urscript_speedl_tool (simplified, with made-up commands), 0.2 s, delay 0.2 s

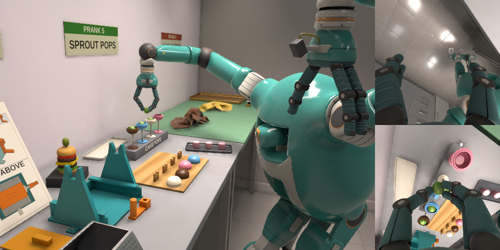R -170 269 1297, -2 100 -1, 98 3 19, 15, tips 0 -16 145, 12 16 147, -12 16 147. L 242 117 533, 0 100 0, -35 0 94, 126, tips 0 75 145, 12 -74 147, -12 -74 147. Base. Camera 1283, 1 26 97, 100 -3 0

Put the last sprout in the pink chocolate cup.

right: speedl(in_tool([0.063, 0.079, 0.010, -0.03, 0.02, 0.00]), a=5)
right: rq_move(254)
right: set_thumb([0.000, 0.000, 0.000])
right: set_index([0.000, 0.000, 0.000])
right: set_middle([0.000, 0.000, 0.000])
left: speedl(in_tool([0.000, 0.000, 0.000, 0.00, 0.00, 0.00]), a=5)
left: rq_move(0)
left: set_thumb([0.000, 0.000, 0.000])
left: set_index([0.000, 0.000, 0.000])
left: set_middle([0.000, 0.000, 0.000])
set_base([0.000, 0.000, 0.00])
